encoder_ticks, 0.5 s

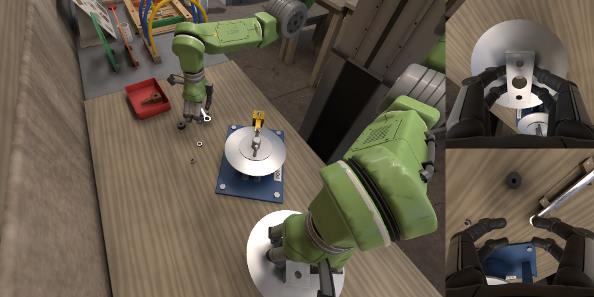R joints -1 -18 42 73 138 122 -85, 437 -190 877, -2 0 -100, -72 -70 1, 38, tips 19 -27 131, 18 27 131, -18 27 131, -18 -27 131. L joints 16 -9 51 68 124 143 -111, 477 314 975, 0 0 -100, 78 -63 0, 35, tips 19 25 146, 18 -26 146, -18 -26 146, -18 25 146. Torso joints 836. Base. Camera 635 324 1416, -29 -52 -80, -87 49 0
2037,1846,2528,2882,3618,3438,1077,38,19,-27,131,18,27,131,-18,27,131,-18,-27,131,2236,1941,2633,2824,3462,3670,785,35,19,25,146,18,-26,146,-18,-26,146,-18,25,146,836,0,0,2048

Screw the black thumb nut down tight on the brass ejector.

2104,1964,2459,2750,3694,3295,809,38,19,-27,131,18,27,131,-18,27,131,-18,-27,131,2236,1936,2641,2825,3457,3677,779,20,19,-12,128,17,26,111,-17,26,111,-17,-26,112,836,0,0,2048
